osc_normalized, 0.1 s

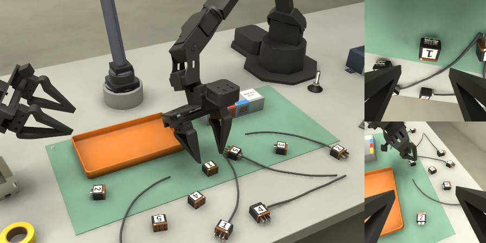R 287 -208 186, 33 76 -56, 93 -35 7, 66. L 341 42 52, 48 2 -88, -10 99 -3, 52. Camera 853 -314 577, -70 40 -59, 49 87 0

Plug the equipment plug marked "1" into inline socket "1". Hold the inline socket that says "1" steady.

[-0.002, 0.004, -0.001, -0.007, -0.009, 0.006, -1.00, 0.043, -0.005, 0.043, -0.135, 0.018, 0.153, -0.58]
